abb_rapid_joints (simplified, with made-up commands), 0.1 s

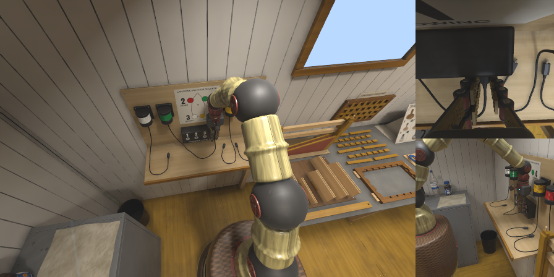R joints -1 28 21 83 0 48 2, 671 13 111, 1 0 -100, -2 -100 0, 16. Torso joints 320. Camera 51 177 876, 62 -12 -77, -19 -98 0
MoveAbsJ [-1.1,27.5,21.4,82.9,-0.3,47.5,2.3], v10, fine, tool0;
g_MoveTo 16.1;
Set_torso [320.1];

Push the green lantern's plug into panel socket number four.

MoveAbsJ [-1.0,28.4,21.0,81.7,-0.3,47.3,2.3], v80, fine, tool0;
g_MoveTo 7.2;
